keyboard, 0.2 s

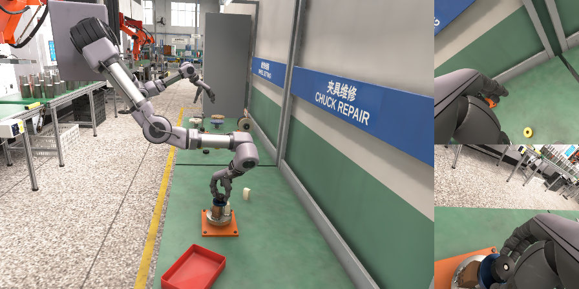R 39 555 956, 0 100 -1, -69 1 72, 38, tips 15 20 124, 23 73 125, 5 73 126, -12 41 58, -27 39 53. L -66 334 1717, 0 100 0, -95 0 -31, 96, tips 15 12 123, 26 -105 124, 5 -106 125, -16 -106 122, -40 -102 103. Base. Camera 685, 2 34 94, 100 -4 0

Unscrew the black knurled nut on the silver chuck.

R> e26 z2 thumb 0 1 0 ring 0 0 3 little 0 0 2
